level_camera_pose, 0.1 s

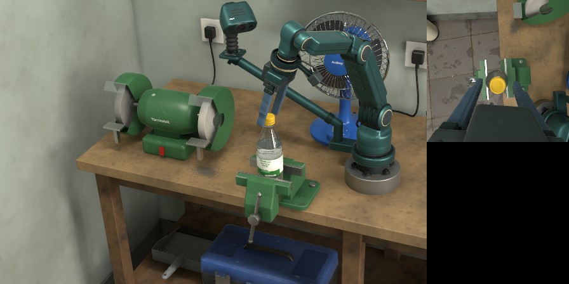R 77 807 1511, -25 95 18, 58 0 82, 56. Camera 1888, -3 50 87, 100 7 0
R519702628475595518558500582056

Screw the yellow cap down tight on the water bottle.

R519701628475595517557500582056
